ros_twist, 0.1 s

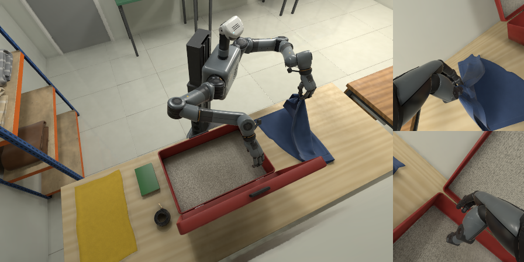R 418 -470 188, -1 0 -100, 80 -60 -1, 69, tips 17 4 124, 27 90 125, 6 90 125, -16 90 121. L 563 -2 255, 0 0 -100, -80 59 0, 0, tips 18 -45 121, 25 -60 125, 6 -59 125, -13 -53 121. Base. Camera 359 -988 1172, -25 47 -85, 91 42 -4

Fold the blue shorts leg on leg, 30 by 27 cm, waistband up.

right_twist: {linear: {x: 0.000, y: 0.000, z: 0.000}, angular: {x: 0.00, y: 0.00, z: 0.00}}
right_gripper: {position: 0.070}
right_thumb: {thumb_x: 0.000, thumb_y: 0.000, thumb_z: 0.000}
right_index: {index_x: 0.000, index_y: 0.000, index_z: 0.000}
right_middle: {middle_x: 0.000, middle_y: 0.000, middle_z: 0.000}
right_ring: {ring_x: 0.000, ring_y: 0.000, ring_z: 0.000}
left_twist: {linear: {x: 0.056, y: 0.057, z: 0.019}, angular: {x: -0.02, y: -0.04, z: -0.01}}
left_gripper: {position: 0.000}
left_thumb: {thumb_x: 0.000, thumb_y: 0.000, thumb_z: 0.000}
left_index: {index_x: 0.000, index_y: 0.000, index_z: 0.000}
left_middle: {middle_x: 0.000, middle_y: 0.000, middle_z: 0.000}
left_ring: {ring_x: 0.000, ring_y: 0.000, ring_z: 0.000}
cmd_vel: {linear: {x: 0.000, y: 0.000}, angular: {z: 0.00}}
